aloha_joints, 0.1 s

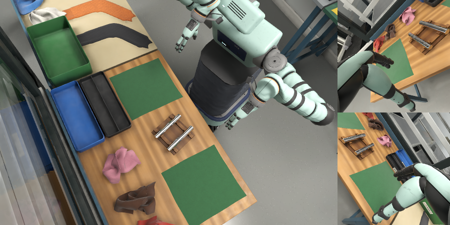R joints 147 70 -67 125 -121 123 -134, 425 -94 1044, 0 0 -100, 100 0 0, 81, tips 13 -10 103, 18 89 104, 3 90 105. L joints 89 95 -28 126 124 -111 93, 502 273 972, 0 0 -100, -100 0 0, 81, tips 13 10 103, 18 -89 104, 3 -90 105. Torso joints 72. Base. Camera 1048 308 1938, -34 -23 -91, -70 71 8
[1.554, 1.664, -0.491, 2.200, 2.171, -1.935, 1.617, 1.00, 0.013, 0.010, 0.103, 0.018, -0.089, 0.104, 0.003, -0.090, 0.105, 2.562, 1.215, -1.173, 2.183, -2.106, 2.149, -2.332, 1.00, 0.013, -0.010, 0.103, 0.018, 0.089, 0.104, 0.003, 0.090, 0.105, 0.072, 0.000, 0.000, 0.000]

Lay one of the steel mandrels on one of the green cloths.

[1.557, 1.660, -0.494, 2.198, 2.170, -1.939, 1.619, 1.00, 0.013, 0.010, 0.103, 0.018, -0.089, 0.104, 0.003, -0.090, 0.105, 2.560, 1.217, -1.173, 2.183, -2.106, 2.147, -2.333, 1.00, 0.013, -0.010, 0.103, 0.018, 0.089, 0.104, 0.003, 0.090, 0.105, 0.072, 0.008, 0.004, -0.074]
